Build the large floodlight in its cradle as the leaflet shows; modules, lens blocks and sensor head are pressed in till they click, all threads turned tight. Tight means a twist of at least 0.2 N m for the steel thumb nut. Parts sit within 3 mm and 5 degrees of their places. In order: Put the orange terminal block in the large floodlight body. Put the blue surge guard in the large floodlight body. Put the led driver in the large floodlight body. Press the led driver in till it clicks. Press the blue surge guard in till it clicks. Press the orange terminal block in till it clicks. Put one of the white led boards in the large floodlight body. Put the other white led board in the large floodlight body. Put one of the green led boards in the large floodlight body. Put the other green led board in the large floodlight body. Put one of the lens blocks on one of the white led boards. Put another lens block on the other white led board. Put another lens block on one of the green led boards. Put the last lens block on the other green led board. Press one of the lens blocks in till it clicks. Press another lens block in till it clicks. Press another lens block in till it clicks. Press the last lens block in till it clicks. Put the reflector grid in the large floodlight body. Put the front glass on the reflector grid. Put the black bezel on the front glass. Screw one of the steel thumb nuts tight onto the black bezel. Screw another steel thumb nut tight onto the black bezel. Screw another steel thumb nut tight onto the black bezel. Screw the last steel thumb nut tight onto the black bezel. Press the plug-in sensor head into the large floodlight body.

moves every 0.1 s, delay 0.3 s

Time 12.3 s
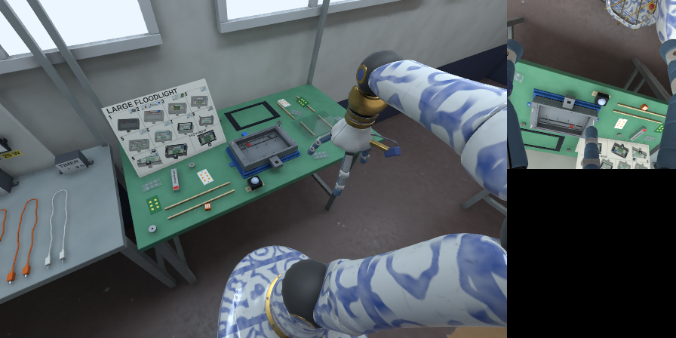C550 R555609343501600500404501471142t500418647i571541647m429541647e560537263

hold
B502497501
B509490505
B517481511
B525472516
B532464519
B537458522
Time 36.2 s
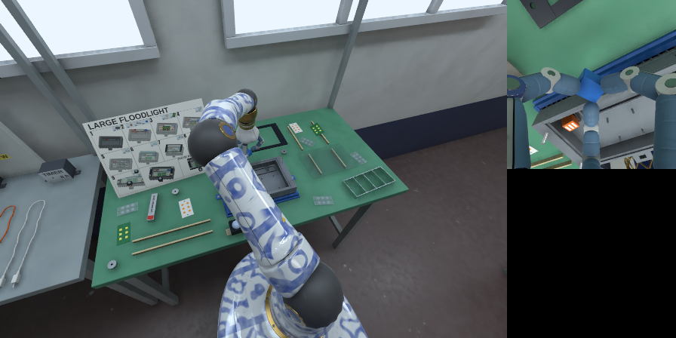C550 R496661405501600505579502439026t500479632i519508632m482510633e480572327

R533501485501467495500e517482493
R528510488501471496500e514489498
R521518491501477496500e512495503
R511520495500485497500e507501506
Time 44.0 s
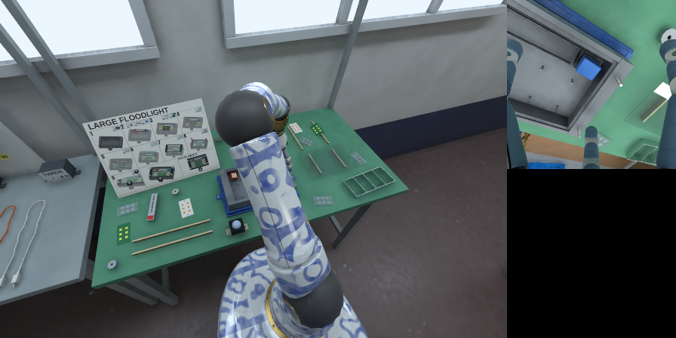C550 R518659395501600509595496531142t500419647i570541647m430540647e496555322

R453499484498475498500t500504500i491495499m509495499
R447500482498469497500t500504500i490494500m510494500
R444501480498463497500t500505500i490494500m511494500
R445502480498460497500t500507500i489494500m511494500
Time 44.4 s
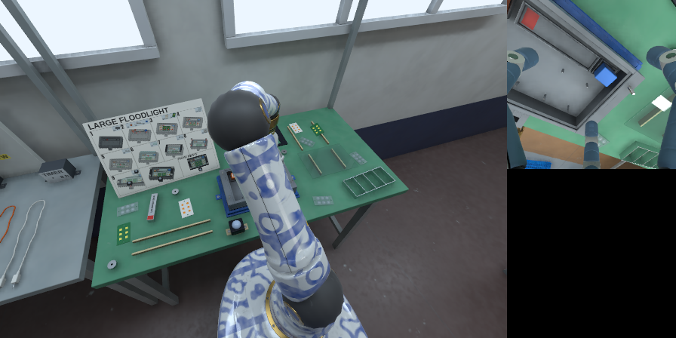C550 R508656391501600509589495546118t500434646i559534647m442534647e493552317

R449502482498460498500t500508500i490494500m510494500e489500489
R450502483498460498500t500508500i490494500m510494500e489501491
R451502483498460498500t500508500i490494500m510494500
R453501483498460498500t500508500i490494500m510494500
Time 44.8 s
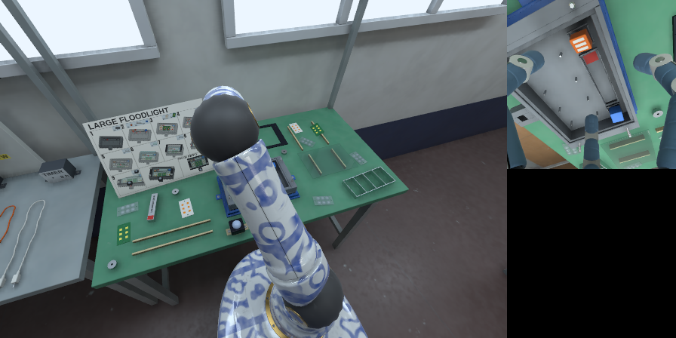C550 R485656383502600507552493585096t500440646i547527647m454527646e489550310

R454501483498460498500t500508500i489494500m510494500
R453502484499459498500t500511500i495498500m504497500
R453502484499459499500t500512500i495498500m504497500
R453501483498459499500t500512500i497498500m503498500
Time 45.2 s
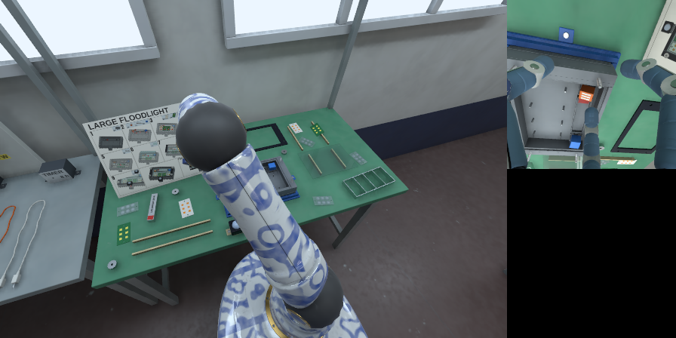C550 R463657375501600505493495600071t500450647i535520647m465520647e485551307

R451501483498459499500t500501500
R449502482499459499500t500503499i492495498m509495498
R448503481499460500500t500504500i499500500m501500500
R447503481498461500500t500505499i496498499m503498499
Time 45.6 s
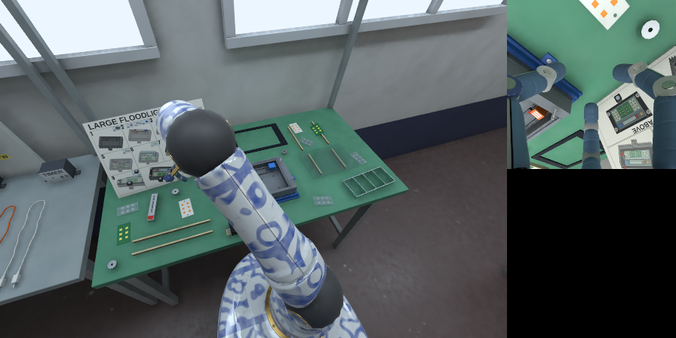C550 R443658368501600503436498577052t500463647i528517647m471516647e481554307

R448504482499466500500t500508498i493496497m507496497
R453507483499472500500t500499500i502501500m498501500e478525500
R462510486499478500500t500500501i504502501m496503501
R471513490500484501500m494504502
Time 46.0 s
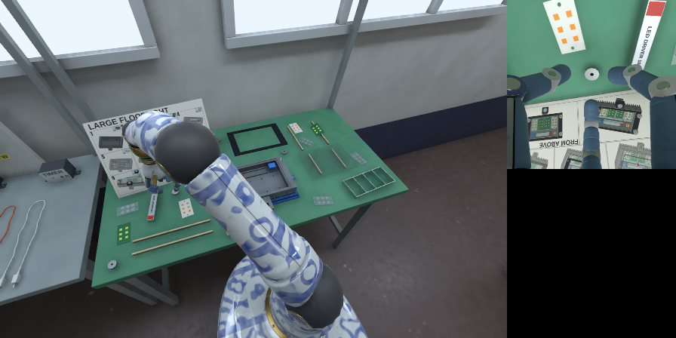C550 R420659360501600501403500526043t500468646i524514646m476514646e474561308

R483515494500490501500
R494514498500495501500
R499508499500498501500
R500502500
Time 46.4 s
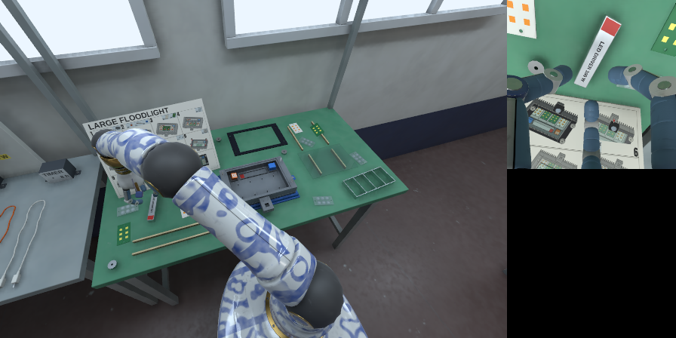C550 R403663354501600500400501491044t500469646i525515646m474515646e465572309

hold
R500500500500500500500
R501501500
R502508499
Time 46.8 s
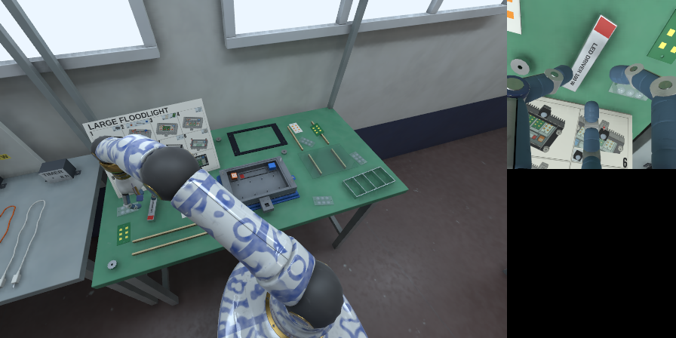C550 R401667353500600500401500486045t500469646i526515646m473516646e464575310

R503515499
R503521499
R504524499
R503520499
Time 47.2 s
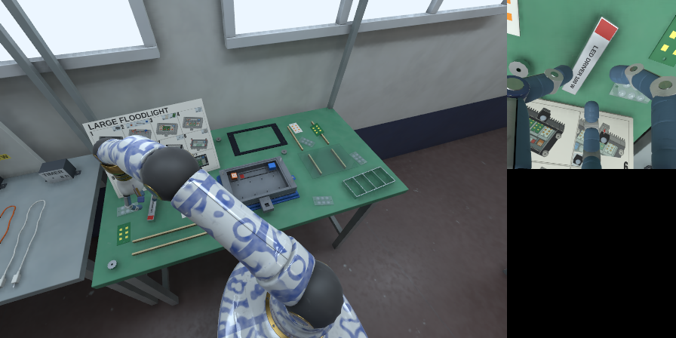C550 R402669353500600500401500486045t500469646i526515646m473516646e464575310

R501513500
hold
R500502500
hold
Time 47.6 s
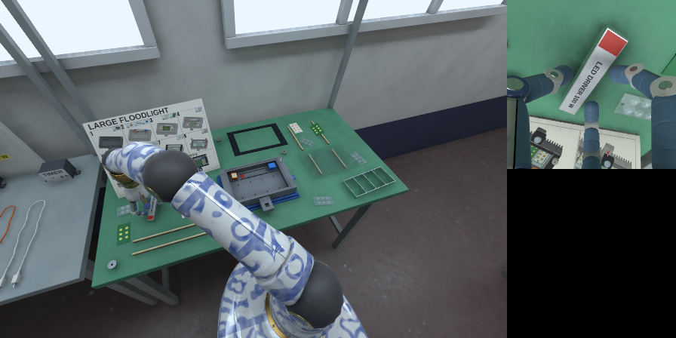C550 R403678352500600500401500486045t500469646i526515646m473516646e462578311

hold
Rt500503500i498499500m502499500
Rt500505500i496498500m503498500
Rm503498500
Rt500505500i496498500m504498500
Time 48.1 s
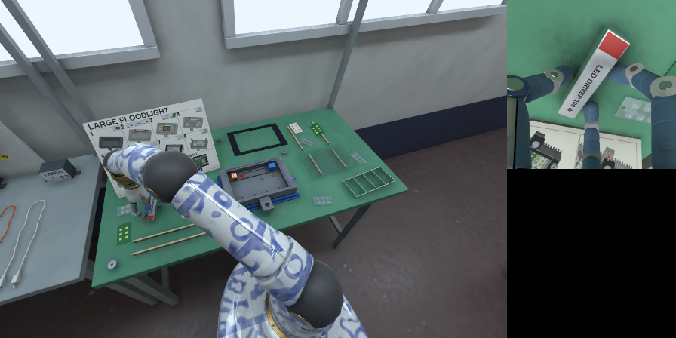C550 R403679352500600500401500486045t500469646i526515646m473516646e462579311

Rt500505500i496498500m503498500
Ri496498500m504498500
Rt500499500i501500500m504498500
Rm504497500
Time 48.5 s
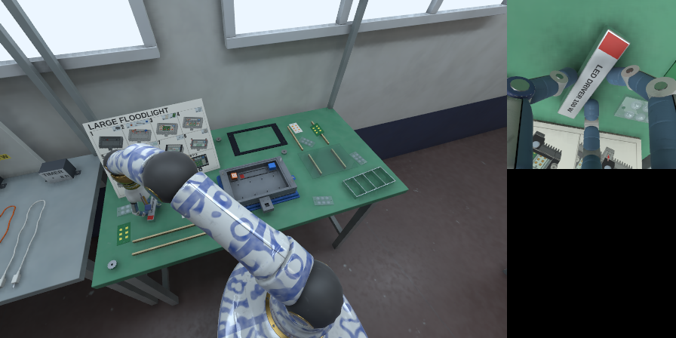C550 R403679352500600500401500486036t500475647i522513646m477514646e462579311

Rm504497500
Rm504496500
Rt500504499i496498499m503497499
Rt500509497i491495497m507495496
Rt500513495i486492494m511493493
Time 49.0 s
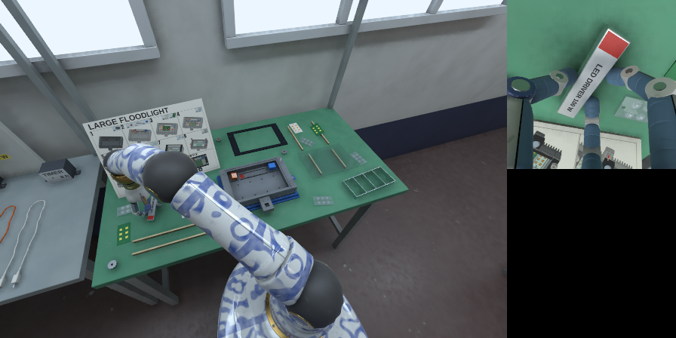C550 R403679352500600500401500486034t500474647i522513647m480512647e462579311

Rm511492493
Rt500513495i492492496m510491495
Ri496493498m507491496
Rt500512495i497493498
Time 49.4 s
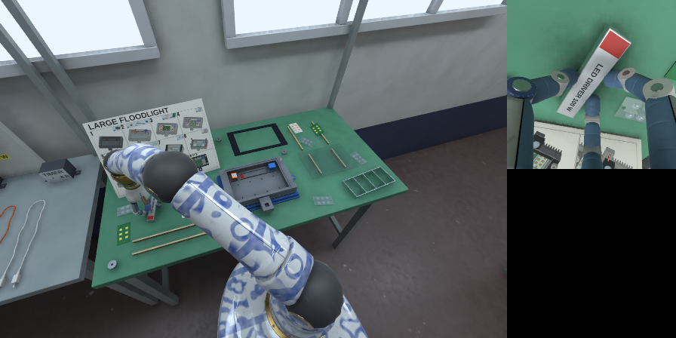C550 R403679352500600500401500486027t500476646i517512645m484511646e462579311

Ri497492497m505490496
Rt500512496i493493496m508492495
R501498500
R501493500
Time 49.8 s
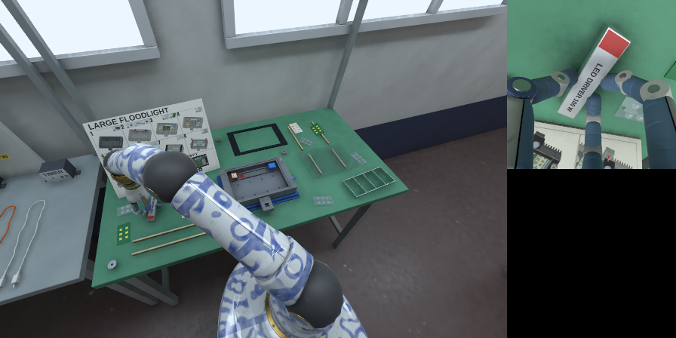C550 R403679352500600500401500486024t500476646i514511644m487511645e462579311

R501485501500501500500
R505475502500503500500
R513468505500506500500
R528468510501511500500
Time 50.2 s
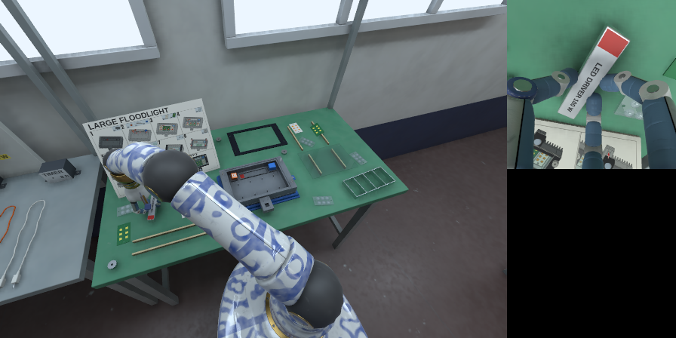C550 R403677352500600500401500486023t500476647i513511644m488511644e462578311

R541471516501515500500
R550478519501517501500i496494497m505492496
R555483522502520501500
R555487521502522501500e523477496
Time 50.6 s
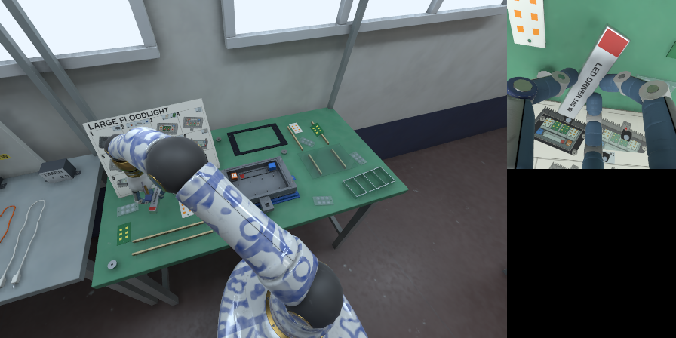C550 R412665356500600501400500499022t500476647i513511644m488511644e468568309

R556488521501524501500e522480496
R556489521501524501500
R556489522502525501500
R556489521502525502500t500513495i496493497m505491497
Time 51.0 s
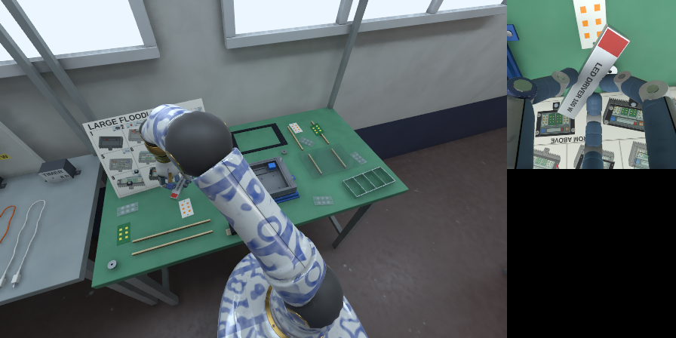C550 R435658365498600504404497529022t500476647i513511644m488511644e480555308

R556488521501525502500
R556488522501524502500
R556490522501523502500
R555492521501522502500
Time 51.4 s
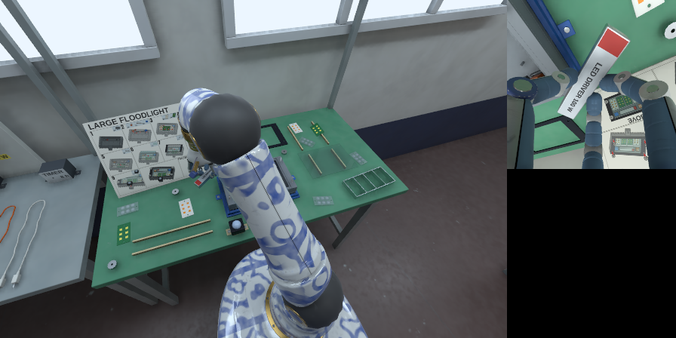C550 R459653374497600508422493562022t500476647i513511644m488511644e490548308

R554496520502520502500
R550507518502518502500t500513494m504490496
R540517515501515502500e505508515
R526526510500511501500
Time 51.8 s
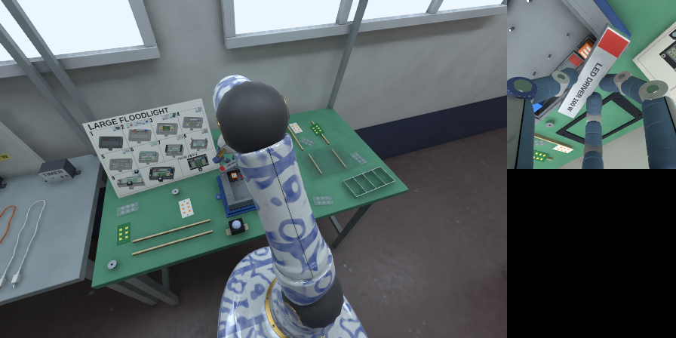C550 R483650384496599510449489585022t500476647i513510644m488511645e499545309

R512528505501507500500t500512495i495494496m507493495
R505524502501504500500
R501517500500502501500
R500508499500501500500
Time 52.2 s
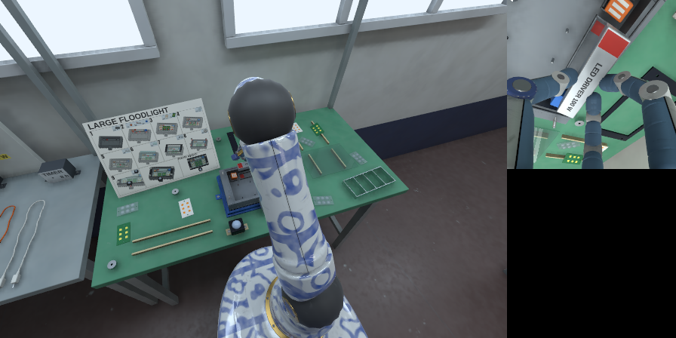C550 R498658390496599512467487594022t500475647i513510644m488510645e503547315

hold
hold
Ri495494497m505492496
R500500500
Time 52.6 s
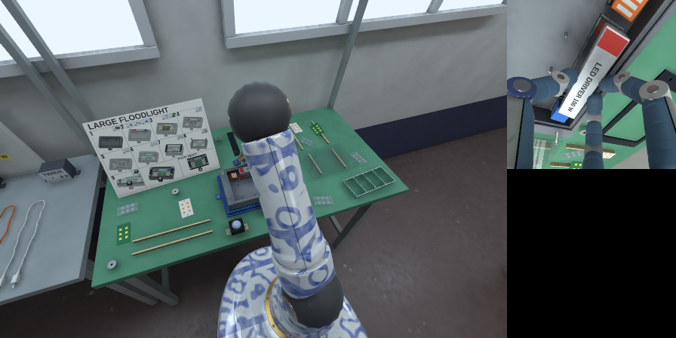C550 R499664390496599512470487595021t500475647i512510643m489511644e502550319

R499502501499501499500
R499504501497502499500
R500505501497502498500
R501505501497501498500
R500505501497501498500
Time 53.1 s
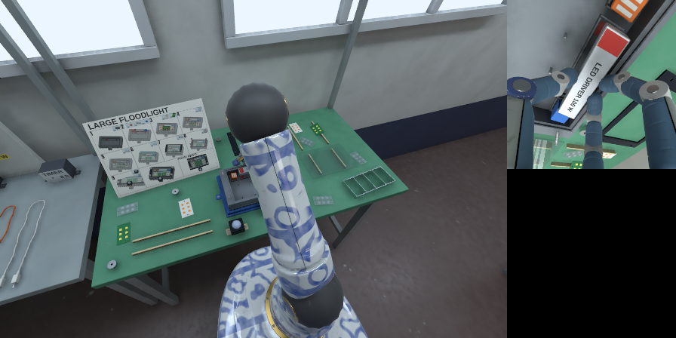C550 R498665390497599511471488595021t500475647i512510643m489511644e501551319

R500505501498501499500m504491497
R500505500
R500505500
R500504500
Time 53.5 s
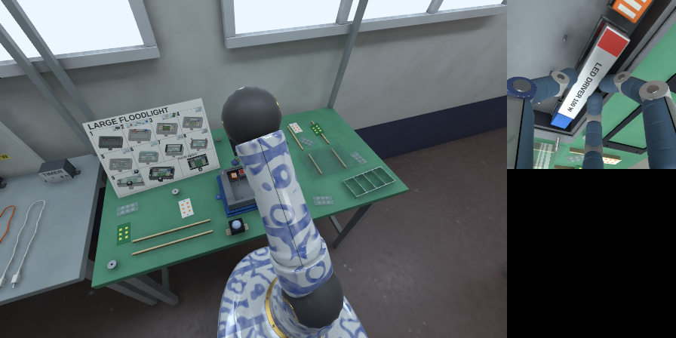C550 R499668390500600507473494596021t500475647i512510643m489511644e499554322

Rm506493495
R500499500
hold
hold
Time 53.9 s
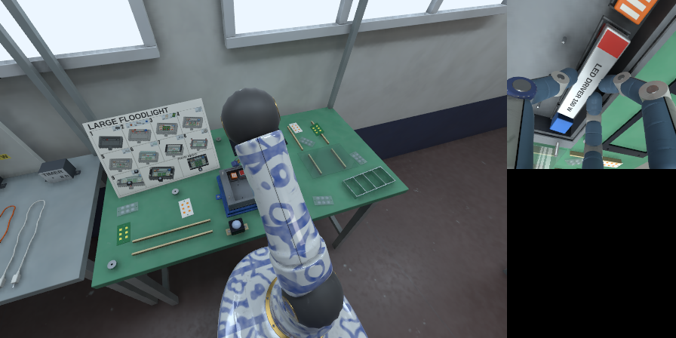C550 R499669390500600506473494596021t500475647i512510643m489510644e498555323

Rm505492497
hold
hold
R499500500t500507498i498497499m502496499
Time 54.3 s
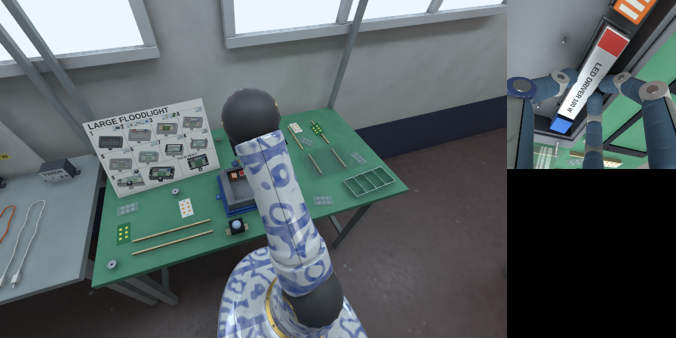C550 R499669390500600506473494596021t500475647i512510643m490511643e499555323

Rt500501500i500499500m500500499
Rt500499500i501500500m499501499
Rt500499499i502501500
Rt500499499m498501500
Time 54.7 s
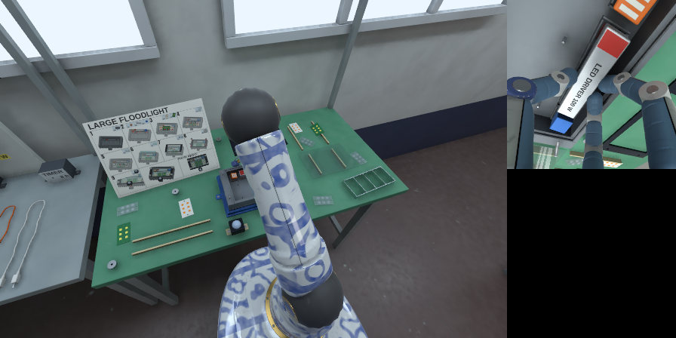C550 R499669390500600506473494596021t500475647i511510643m489511644e498555323

hold
R500499500i503501501
Ri503502501
R500497500
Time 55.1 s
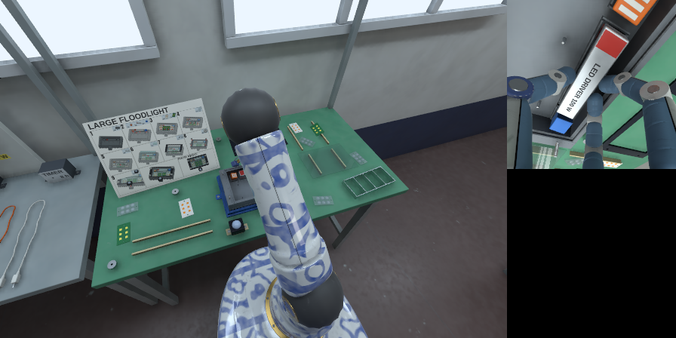C550 R499669390500600506473494596024t500472647i512511643m488511643e498555323

R500495500
R500491500i502502501
R500486500i500501500
R500481500t500502500i504500501m495501502
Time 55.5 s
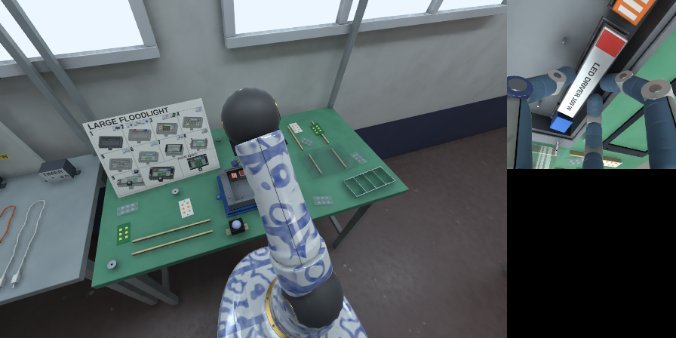C550 R499669390500600507473494596027t500472647i514512643m487512643e499555323

R500478500i505500502m493501502
R500482499t500501500i506500502m492501502
R500491499i504501502m494501502
R501498500i503501501
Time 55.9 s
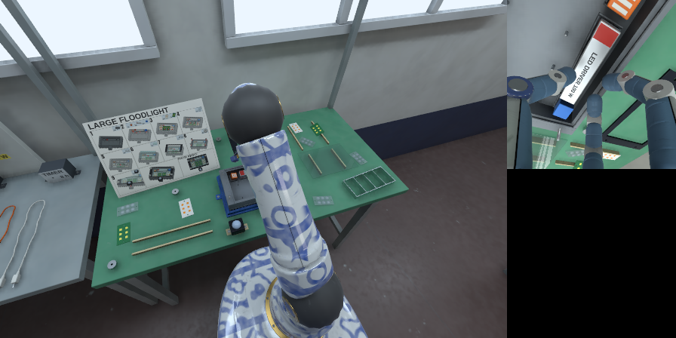C550 R499662390500600507473494596028t500473646i516512644m485512644e499552320

Rm498500501
hold
R500503498499500500500t500505500i497498500m504497500
R501511496496499500500
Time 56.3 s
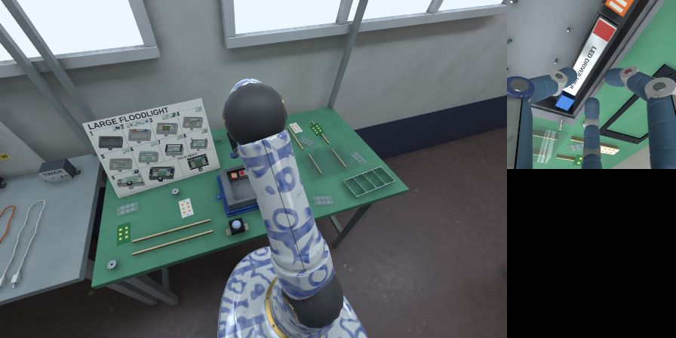C550 R499658390500600507473494596035t500474646i521513646m478513646e500550318

R501513495495498500500t500505500
R500507497t500505500i497498500m504497500
Rt500505500i497498500m504498500
Rt500505500m504498500
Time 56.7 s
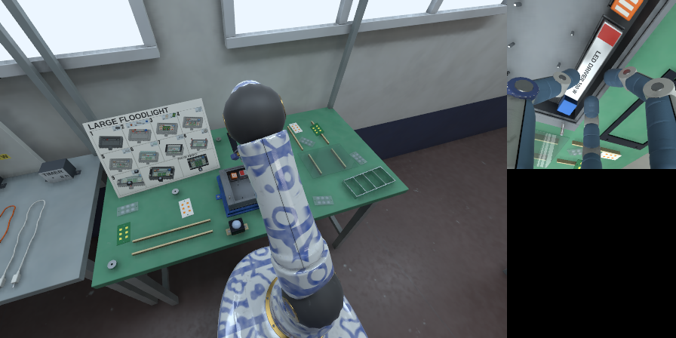C550 R499661389500600503472497596028t500478646i519512646m481511647e500551320

Rt500505500i497498500m504498500
R501500500t500505500i497498500m504497500
R501503500499500500500t500505500i497498500m504497500
R500508500497499501500t500505500i497498500m505497500
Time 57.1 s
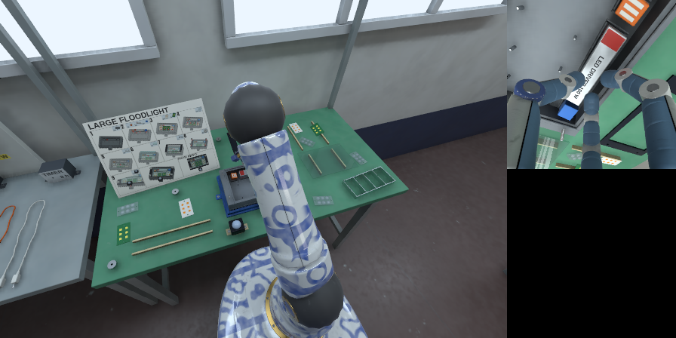C550 R499662388500600502471498596019t500484646i517510646m485509647e500552321

R500510500t500505500i497498500m505498500
R500509499499499500500t500505500i497498500m505498500
R500507499t500505500i496498500m505497500
R499504502i496498500m505497500
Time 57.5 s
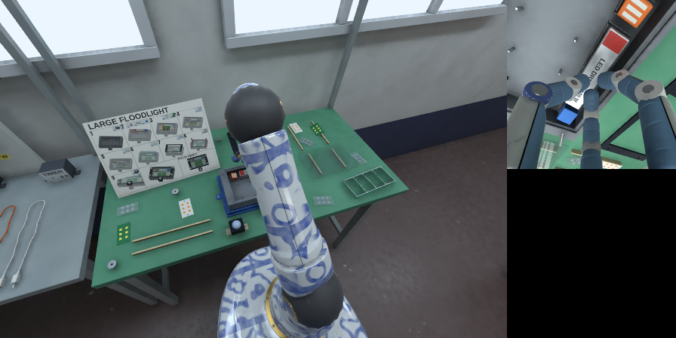C550 R499664388499600499471501596009t500490647i513508646m490506647e500553322

R498502503i496498500
R498503503i496498500
R498503503i496497500
Ri496497500
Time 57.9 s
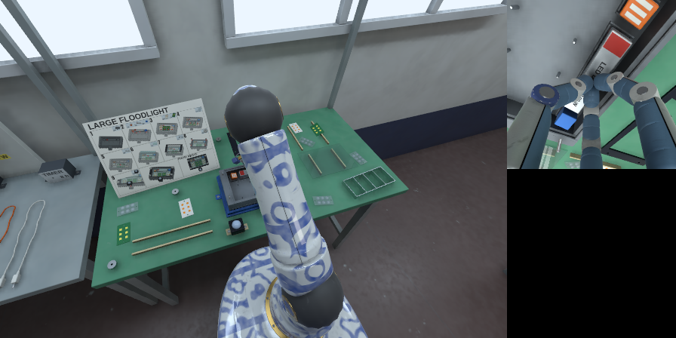C550 R499666389500600499470501595001t500493648i509506646m493504648e500555324

Rt500509495i492495495m511494493
Rt500523486i476486480m528485478
Rt500534474i464479462m539478459
R499503500t500538468i461477453m542476449
R499506500m542476449
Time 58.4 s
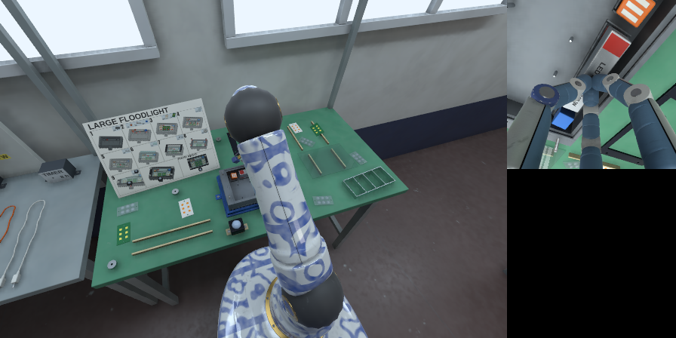C550 R499667390500600499470501595000t500493648i507504647m493503648e499556325

R499508500i462477455
R499511500
R499512500
R499514500i462477455
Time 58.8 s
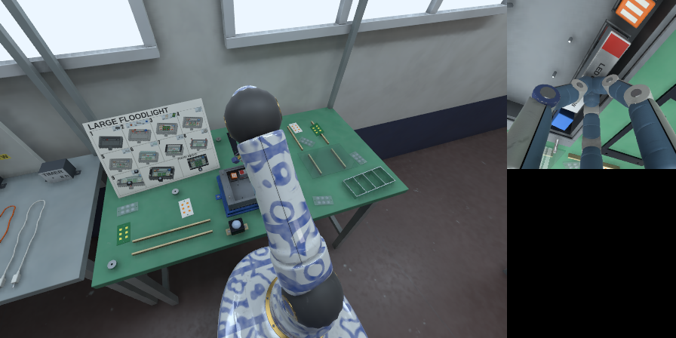C550 R498667390500600499470501595000t500495646i505503645m495503647e499556325

R499513501m541476450
R499514501m541476451
R499515501
hold
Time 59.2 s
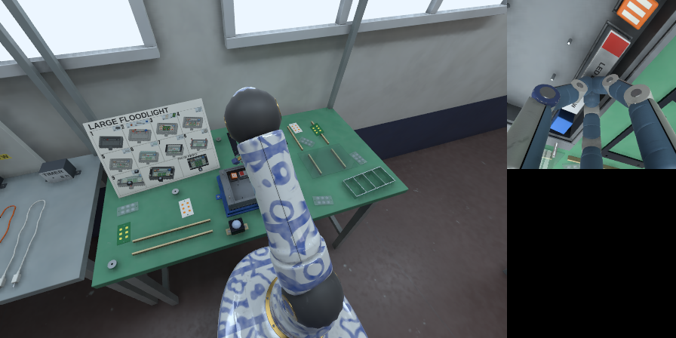C550 R498669390500600499470501595000t500495646i505503645m495503646e499557326

hold
R499496502
R502491502
R514483504
R528478506m541475450
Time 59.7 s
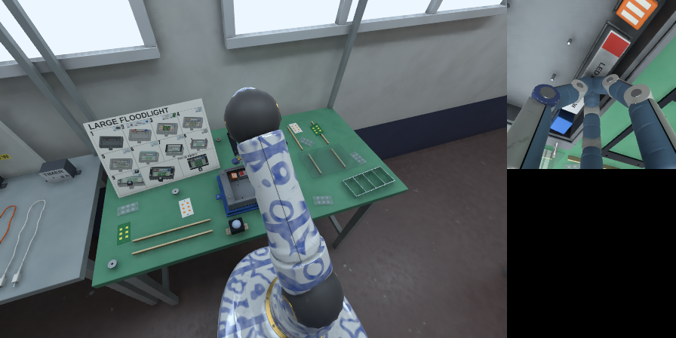C550 R498669390500600499470501595000t500495646i505504645m495503646e499557327

R535483510499500500500
R536493511
R531497509
R522498506
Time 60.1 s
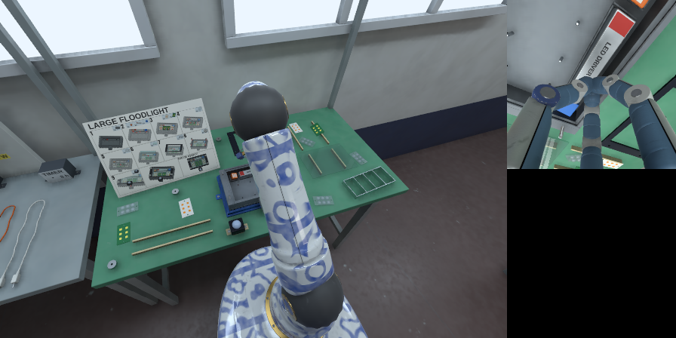C550 R504662392500600499470501595000t500496646i505504645m495503647e503554324

R511499502t500534472i464479459m540477454
R504500501t500529478i469482468m535480464
Rt500523483i474485477m530483473
Rt500517488i481489484m523487481
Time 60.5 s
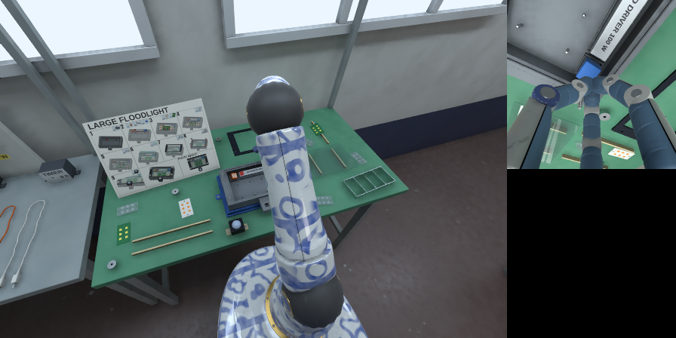C550 R517660395499600498470502595000t500496646i505504645m495503647e509555328

R499501500t500511493i489493491m516492489
R499506499t500504497i497497497m508497495
R498512499501500500500t500501498i501499499m504499498
R499512499t500501498m504499498
R499510499501500500500
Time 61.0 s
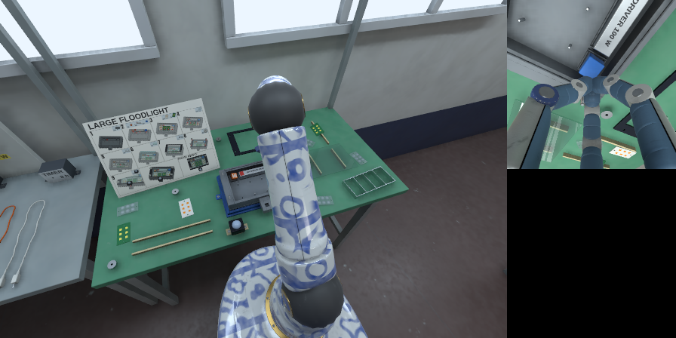C550 R518660396500600498470502595000t500495646i506504645m495504647e509555328

R500508500
R500507500i498499499
R500504500
R501502501t500499500i501501501m499502500
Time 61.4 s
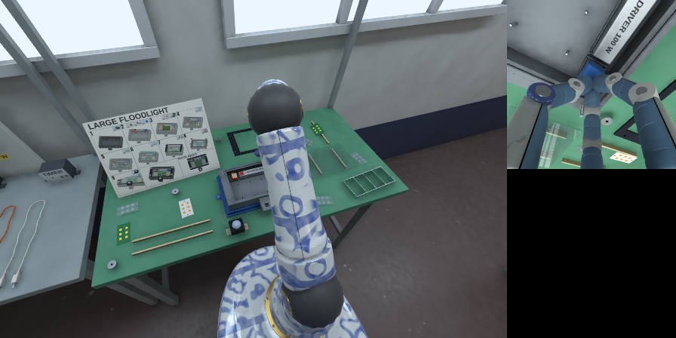C550 R518665395500600499470501595000t500493646i508505645m494505647e509556329

R501502501
Ri501501501
R500501501i500500501m500501501
Ri499500501m500500501
